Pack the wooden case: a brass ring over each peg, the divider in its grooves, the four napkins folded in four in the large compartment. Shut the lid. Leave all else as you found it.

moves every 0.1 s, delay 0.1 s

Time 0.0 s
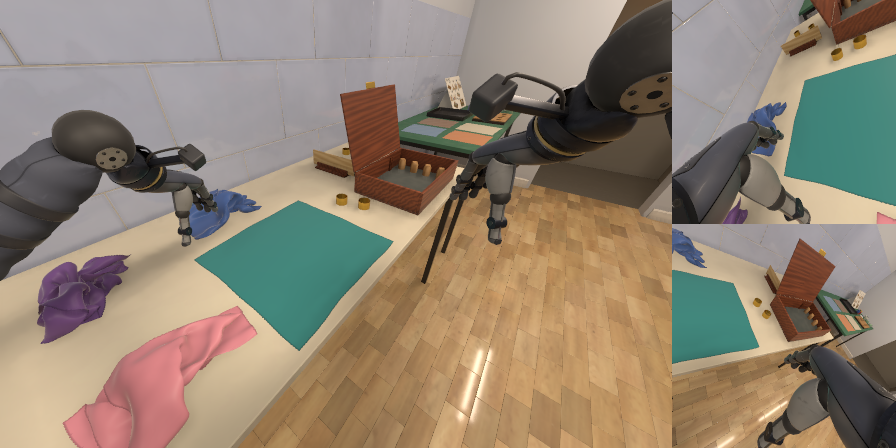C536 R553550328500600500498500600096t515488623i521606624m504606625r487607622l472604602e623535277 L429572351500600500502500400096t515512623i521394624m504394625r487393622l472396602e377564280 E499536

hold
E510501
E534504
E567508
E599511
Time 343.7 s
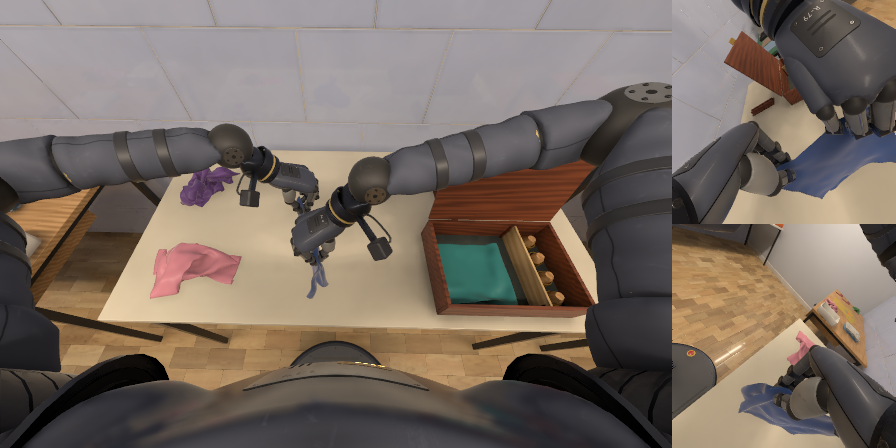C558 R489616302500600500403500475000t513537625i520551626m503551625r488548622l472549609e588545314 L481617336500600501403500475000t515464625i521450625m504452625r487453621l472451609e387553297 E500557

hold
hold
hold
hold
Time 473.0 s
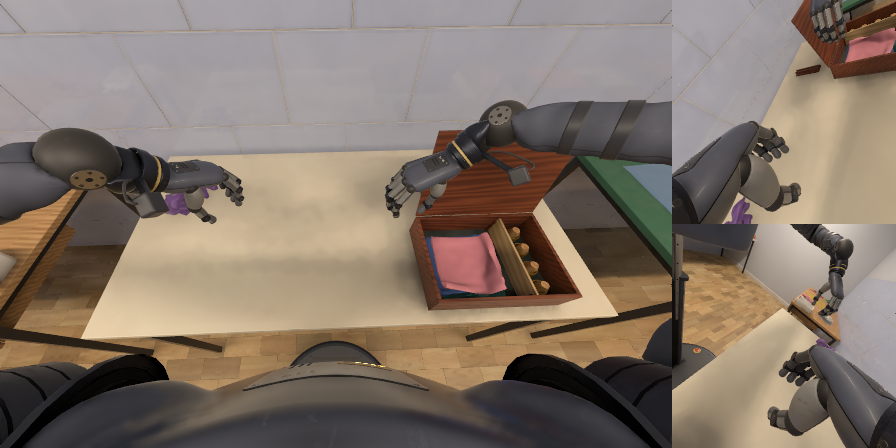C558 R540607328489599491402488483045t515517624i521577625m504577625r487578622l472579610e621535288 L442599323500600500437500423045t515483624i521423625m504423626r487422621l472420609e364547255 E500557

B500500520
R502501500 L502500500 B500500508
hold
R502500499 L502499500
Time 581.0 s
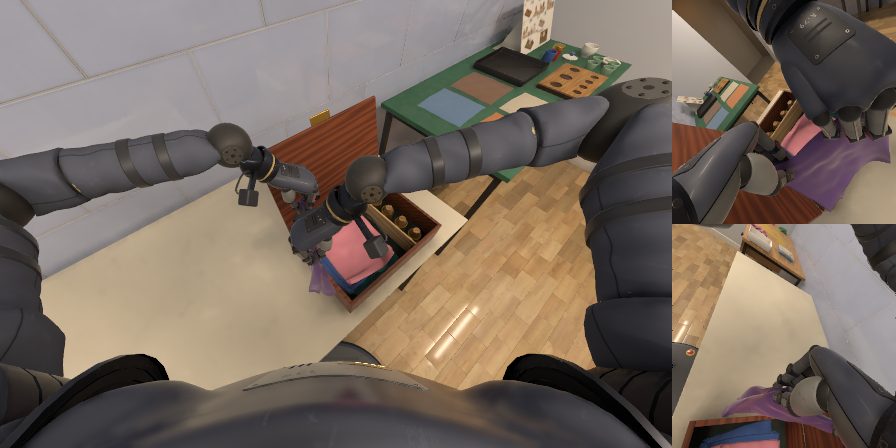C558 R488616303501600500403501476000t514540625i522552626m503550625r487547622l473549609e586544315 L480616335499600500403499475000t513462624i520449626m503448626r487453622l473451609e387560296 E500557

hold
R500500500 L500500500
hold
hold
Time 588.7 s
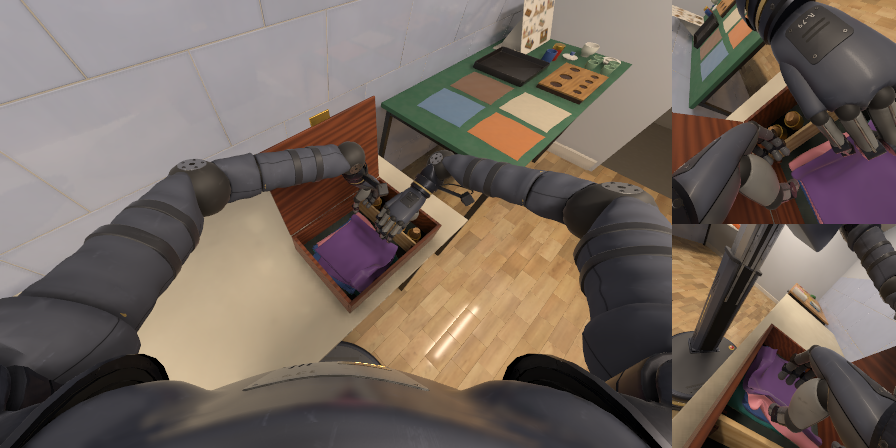C558 R541647336483597486426478437035t515521624i521572626m504572625r487573622l472575609e602574302 L520647361482597485426476437036t515478624i521428625m504427625r487428622l473425609e443576315 E500557

R500472496503504496500 L493473491504499496500
R499473497502507496500 L487472487503499496500t500501500r500499500
R500473498501510496500e515481492 L482473483502500497500
R500474498501513496500e516481490 L478473480502499497500t500502500i500499500m500499500r500498500l500499500
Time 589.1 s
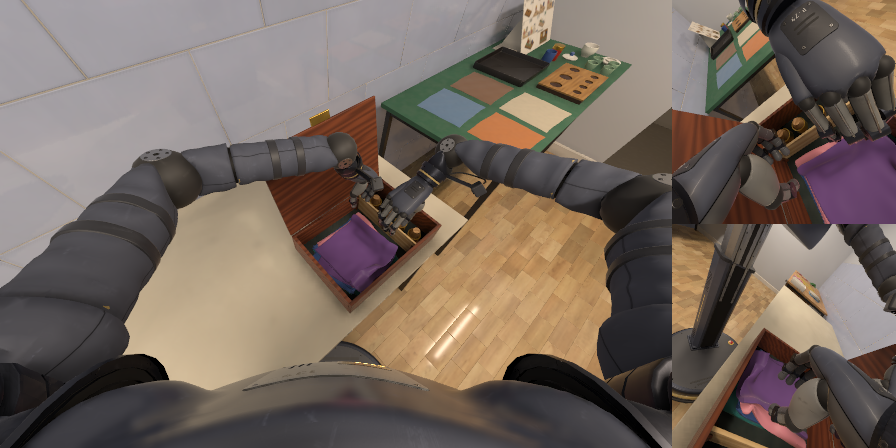C558 R542633336489599491418486444036t515521624i521572626m504572625r487573622l472575609e611564299 L515633356488599490425485435036t515479624i521428625m504427625r487427622l473425609e428570316 E500557

R499474498501514496500e516483488 L475473478502499497500
R499474499501514497500e514483489 L474474478502499498500i500499500m500499500l500499500
R499475499501514497500 L474474478502499498500i500499500l500499500e464485490
R499477499501514498500 L472476477502499498500t500501500i500499500m500499500l500499500
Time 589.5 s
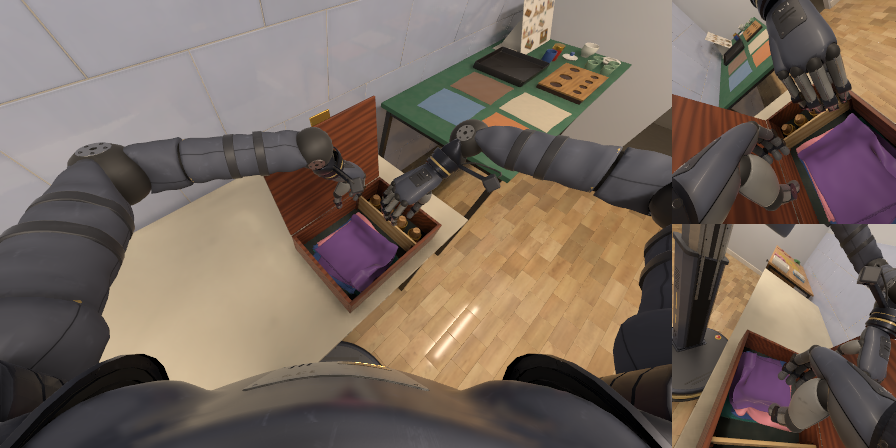C558 R542623335492600495409491461036t515521624i521572626m504572625r487573622l472575609e616558295 L506623348492600494426490433038t515480624i521427625m504426625r487426622l473424609e416566313 E500557

R497480500501515499500 L471478478501498498500l500499500
R496482501500515500500 L469481478501497498500i500499500m500499500r500499500l500499500
R495483502500515501500 L467484479501497498500
R494484502501514501500 L465486479501497499500t500501500i500499500m500499500l500499500
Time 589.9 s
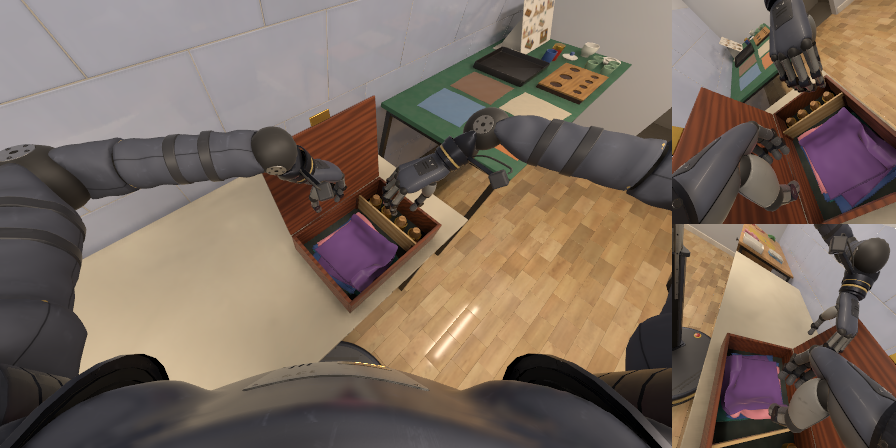C558 R540613336493600497401492485036t515521624i521572626m504572625r487573622l472575609e621552289 L491613337496600497429495430040t515481624i521425625m504425625r487425622l473423609e396560303 E500557

R494484501501514501500 L465486479501497499500
R494484501500515502500 L465487479501497499500t500502500i500499500m500499500r501499500l500499500e466490470
R494484501501515502500 L465488479500496499500e466488467
R494485501501515501500 L464488481500496499500i500499500m500499500r500499500l500499500
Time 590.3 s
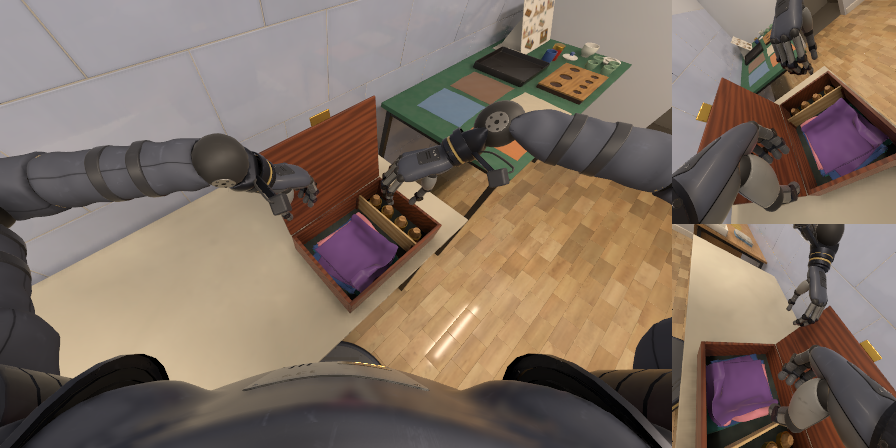C558 R538607337490600500401491505036t515521624i521572626m504572625r487573622l472575609e623550286 L477607329498600499432498427043t515482624i521424625m504424625r488424622l473422609e384558294 E500557

R495484502501515501500 L463488484501497499500r500499500
R494484502501514502500 L462489488i500499500m500499500r500499500l500499500
R494485501500514502500e502486495 L460490493500499500500
R495485501500515501500e501485496 L460491497500498500500t500501500r500499500l500499500
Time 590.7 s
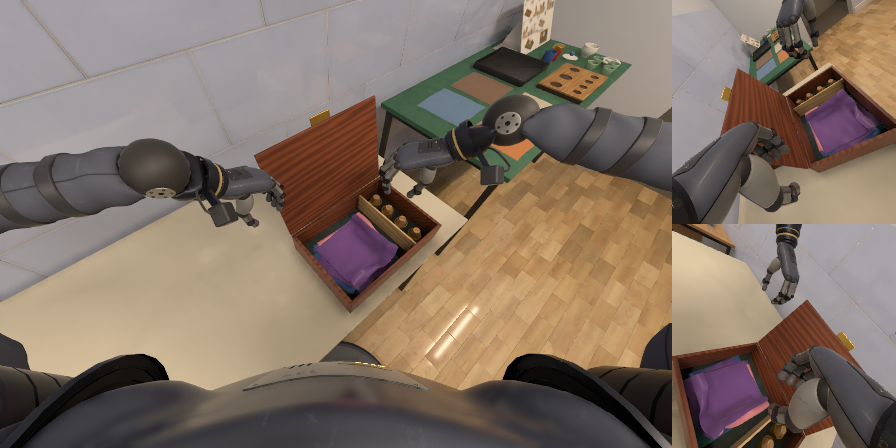C558 R535599337488599504405488529036t515521624i521572626m504572625r487573622l472575609e626544283 L458601322500600501435500424044t515483624i521423625m504423625r488423622l473421609e369553271 E500557

R495484502501515501500 L460492498
R495487502501512501500 L466493499
R496491501500508501500 L476495499
R498495500500505501500 L486497500
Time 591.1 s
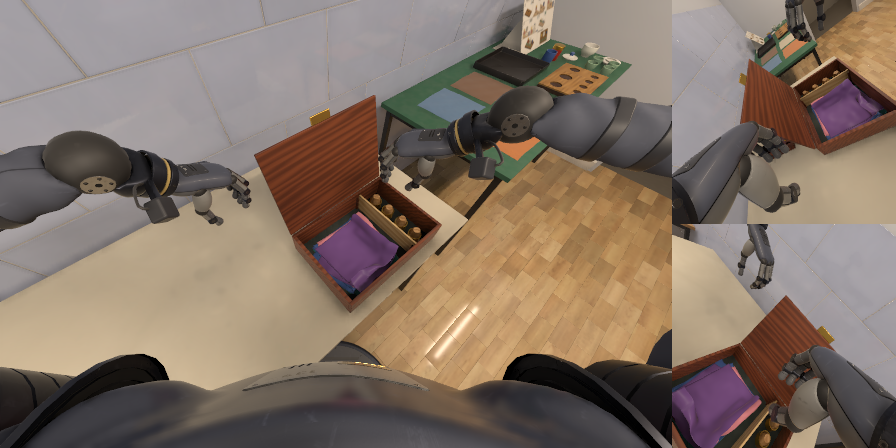C558 R532593338488599507412486546036t515521624i521572626m504572625r487573622l472575609e626540282 L444598321500600501436501423045t514483624i521423625m504423625r488422622l473420609e364551255 E500557

L494499501499499500500
hold
hold
hold
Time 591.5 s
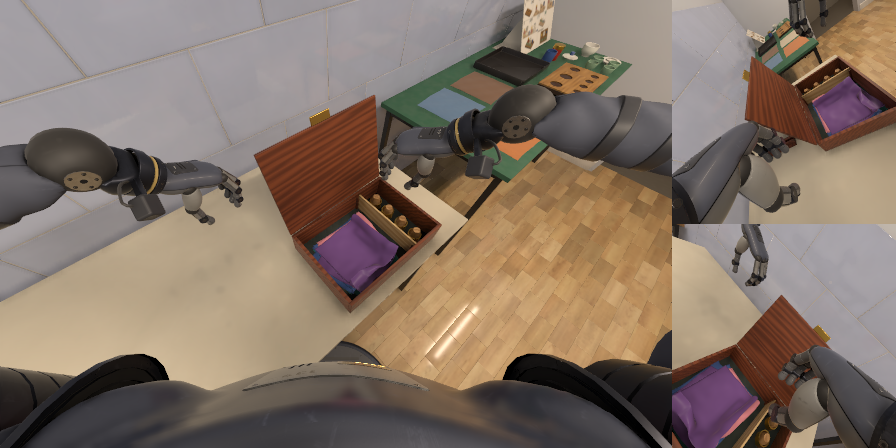C558 R532593338488599507413486548036t515521624i521572626m504572625r487573622l472575609e626540281 L442598321500600500436500423045t514483624i521423625m504423625r488422622l473420609e363551253 E500557

R499504500500501499500t500499500i500501500m500501500r500501500l500501500
R499509501500502499500t500496500i500504500m500504500r500503500l500504500
R499515501500503498500
R499521501500504498500i500503500r500503500
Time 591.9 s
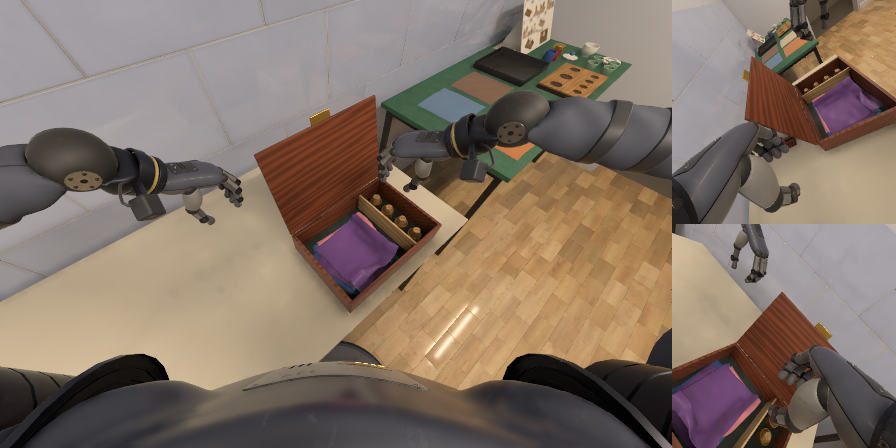C558 R532597339490599507414487550042t515519624i521575626m504575625r487575622l472578609e625540283 L442598321500600500436500423045t514483624i521423625m504423625r488422622l473420609e363551254 E500557

R499524501500505498500t500497500i500503500m500503500r500504500l500503500
R499524501500505498500t500497500i500503500m500503500
R499524501500505498500t500495500i500505500m500505500r500504500l500504500
R499524501499505497500t500497500i500503500m500503500e496505508
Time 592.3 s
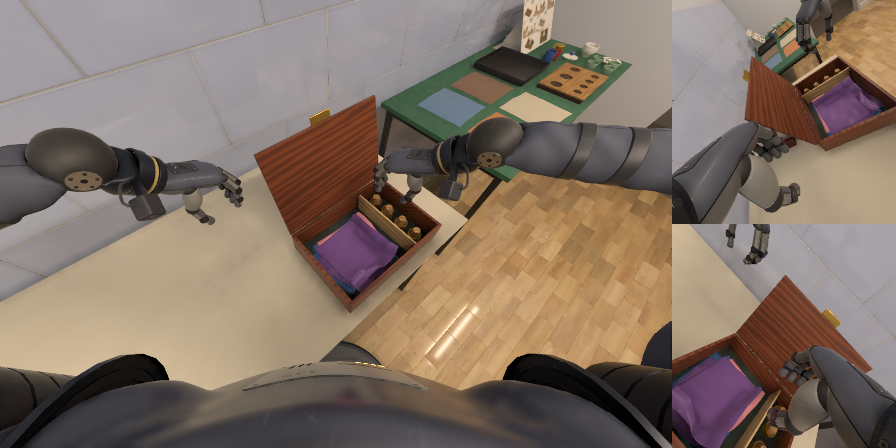C558 R532606339493599507417490555047t515516624i521578626m504578626r487579622l472581609e624543285 L442598321500600500436500423045t514483624i521423625m504423625r488422622l473420609e363551254 E500557

R499524501499505497500t500495500i500505500m500505500r500505500l501504500e493505510
R499524501500505498500i500503500m500503500r500503500l501503500
R499525501500505498500t500494500i500505500m500505500r500505500l500505500
R499524502500505497500t501497500i500503500m500503500
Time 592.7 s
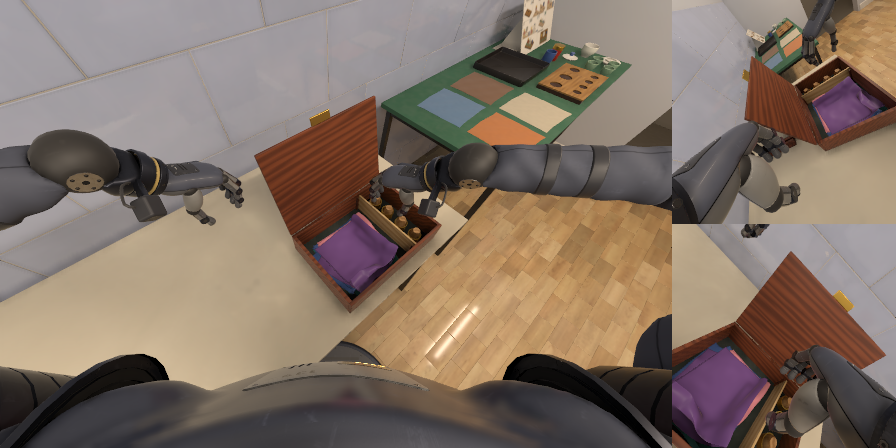C558 R531619340498600507422494563059t514510624i521584626m504584626r487584622l472587610e621548289 L442599321500600500436500423045t514483624i521423625m504423625r488422622l473420609e363551254 E500557

R499524501500505497500t501495500i500505500m500505500r500505500l500502500
R499524501500505498500l500503499
R499524501500505498500t500494500i500505500m500505500r500505500l500505498
R499524501500505498500
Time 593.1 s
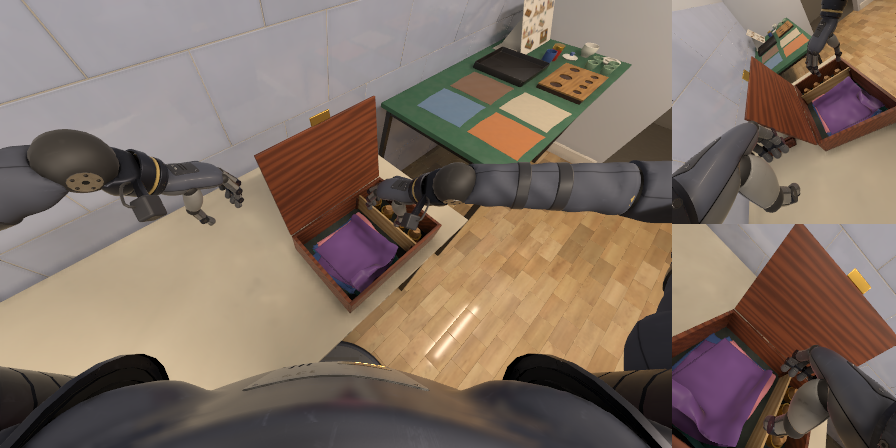C558 R531630340502600506427497568070t515504625i521589626m504589626r487590622l472591609e618555292 L442598321500600500436500423045t514483624i521423625m504423625r488422622l473420609e363551254 E500557

R498524501500505498500t500495500i500505500m500505500r500505500l500505498
R499525502500505497500t500496500i500504500m500504500r500504500l500505498e492514507
R499525501500504498500t500495500i500505500m500505500r500505500l500505498e490514507
R499525501500503498500t500497500
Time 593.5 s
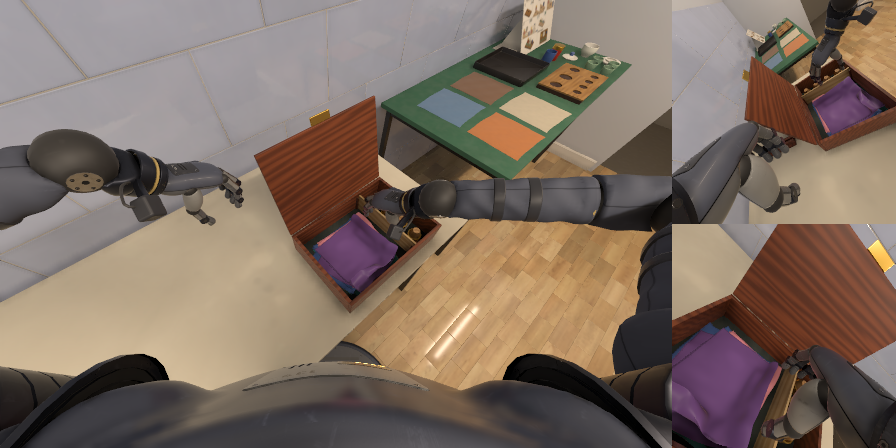C558 R531639341505600506432499573080t515499625i521594626m504594626r487595622l472596607e616560295 L442598321500600500436500423045t514483624i521423625m504423625r488422622l473420609e363551254 E500557

R499525501500502499500
R500525501
R500525500500501500500
R500525500
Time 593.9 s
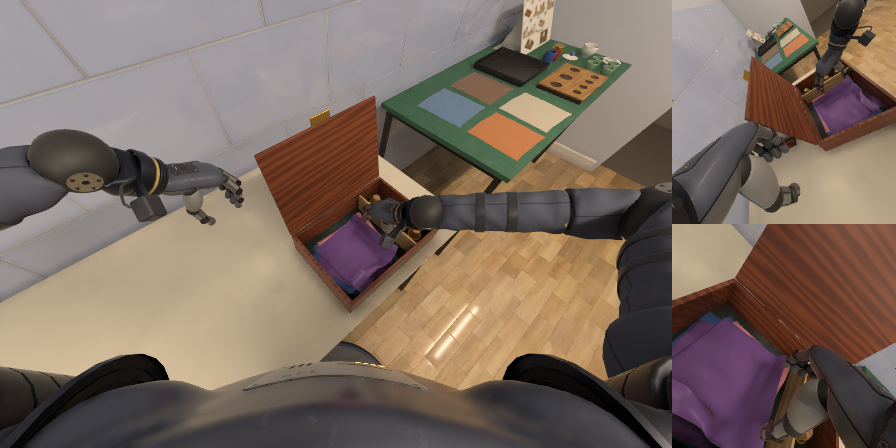C558 R530652341507600505434501575085t515497624i521597626m504597626r487597622l472597606e612569296 L442599321500600500436500423045t514483624i521423625m504423625r488422622l473420609e363551254 E500557

R500524501
R500521501
R500518500e495509501
R500516500
